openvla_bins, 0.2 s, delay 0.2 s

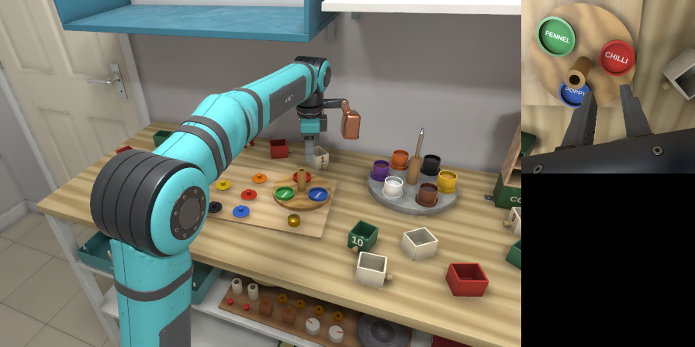R 133 -53 996, 6 82 56, 8 -57 82, 27. Camera 641, -6 -82 -57

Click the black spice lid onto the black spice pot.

93 137 121 128 130 128 62
